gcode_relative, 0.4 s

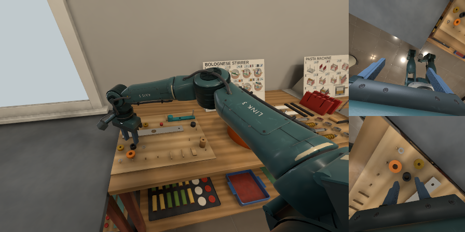R 553 -32 61, 0 -1 -100, 77 64 -1, 41. L 291 248 310, 0 0 -100, 0 -100 0, 110. Base. Head -24 36. Camera 109 -36 478, 74 -33 -59, -41 -91 0

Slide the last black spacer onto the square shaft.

T1 G91 G1 X-0.1 Y0.3 Z-12.2
